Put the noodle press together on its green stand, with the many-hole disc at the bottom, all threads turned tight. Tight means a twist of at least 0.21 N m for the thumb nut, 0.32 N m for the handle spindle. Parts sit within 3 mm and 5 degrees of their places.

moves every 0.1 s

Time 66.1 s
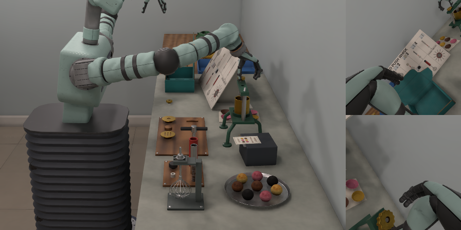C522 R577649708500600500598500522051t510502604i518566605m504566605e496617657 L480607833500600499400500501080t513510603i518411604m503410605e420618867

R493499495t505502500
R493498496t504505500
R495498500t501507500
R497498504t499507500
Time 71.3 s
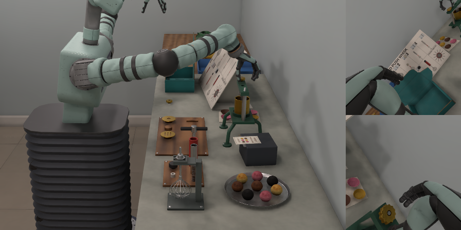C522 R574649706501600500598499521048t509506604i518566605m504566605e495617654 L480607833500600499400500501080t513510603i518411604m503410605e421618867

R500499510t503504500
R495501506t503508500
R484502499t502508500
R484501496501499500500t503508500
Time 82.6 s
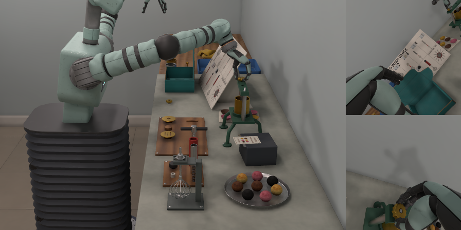C522 R570650710500600501573501432019t506525603i521555605m504557605e496609674 L480608833499600499400499501080t513510603i518411604m503410605e420618867

R497498498499516500500
Rt514528488m500488495
hold
Rt515527488
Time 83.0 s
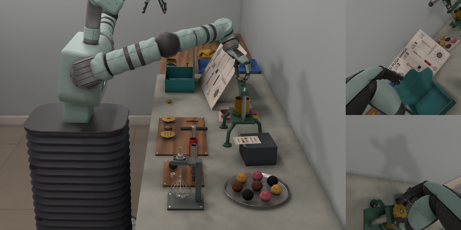C522 R570650710500600500564500423019t507525603i521555605m503558605e496609680 L480608833499600499400499501080t513510603i518411604m503410605e420618867

Rt510519494i497488496m500492497
Rt502505499i499497499m500498500
Rt499500500i500501500m500501500
R497498497t499499500i500501500m500501500
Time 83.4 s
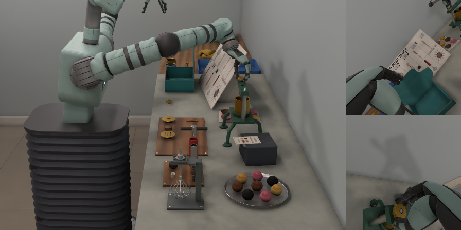C522 R570650710500600500564500423021t507524603i521557605m503559605e496609680 L480608833499600499400499501080t513510603i518411604m503410605e420618867

Rt500498500i500501500m500502500
Rt500498500i500501500m500503500
Rt502493500i499504500m500505500
Rt504494501i499505500m500503500
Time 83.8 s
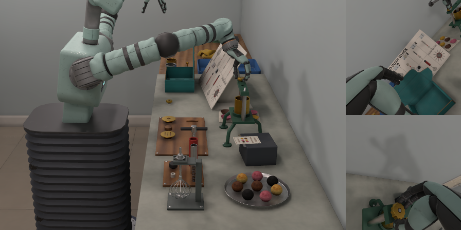C522 R570650709500600500563500422028t507520603i521559605m503562605e496609680 L480607833500600499400500501080t513510603i518411604m503410605e421618867

Rt505496501i497504500m500501500
Ri497501500m500499500
R498499499501494499500e502504491
R498499498501477500500t502500500
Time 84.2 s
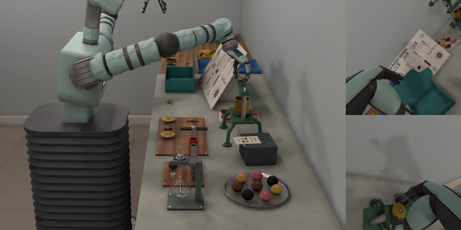C522 R570650710500600500566500425034t511516604i518563605m503563605e496609678 L480608833500600499400500501080t513510603i518411604m503410605e421618867

R498499497500461500500
R498499497500455500500
R498499498501460500500
R499498499501477500500
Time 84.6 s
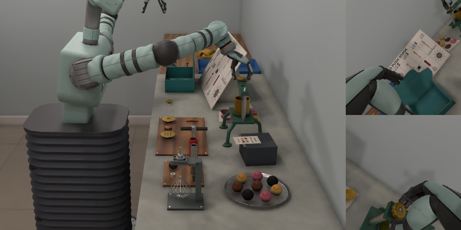C522 R569650709500600500597500476033t513516604i518562605m503563605e495611660 L480607833500600499400500501080t513510603i518411604m503410605e421618867

hold
hold
hold
Rt500504500i500496500m500496500
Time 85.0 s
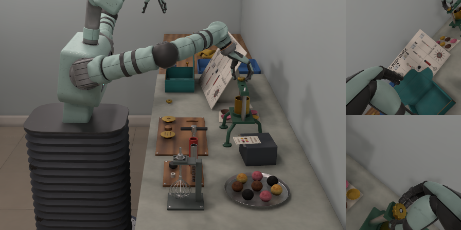C522 R569650710500600500598500482033t513516604i518562605m503563605e495612658 L480608834499600499400499501080t513510603i518411604m503410605e421618867

Rt500509500i500491500m500490500
Rt500504500i500497500m500499500
Rt501513497i500492498m500497499
Rt502522492i499485495m500495497
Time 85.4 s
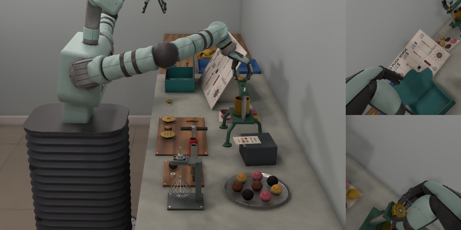C522 R570650709500600500598500481022t513523604i518559605m503558605e495612658 L480607833499600499400499501080t513510603i518411604m503410605e421618867

Rt503528488i499481493m500492496
R498498499500504499500t503526489i499481493
R499497499500515500500t504528488i499478492m501490497
R499497499500526500500e505498525
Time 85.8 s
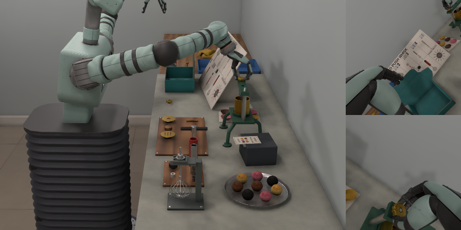C522 R569650709500600500594500466020t510524604i518558605m503557604e495611661 L480607833500600499400500501080t513510603i518411604m503410605e421618867

R499497500500530500500
R499497500500530500500
R498497499500531500500t510528488
R498497498500527499500t513528488i498481493
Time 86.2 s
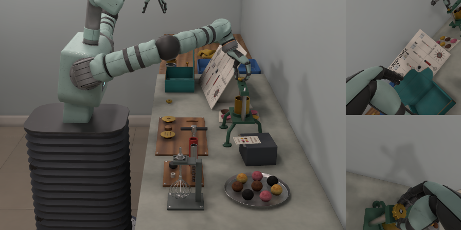C522 R570650710500600501570501428018t503525603i519556605m504557605e496610674 L480607833499600499400499501080t513510603i518411604m503410605e421618867

R497497499499515499500t516528488
hold
R497497498500501500500t519528488m500489496
hold
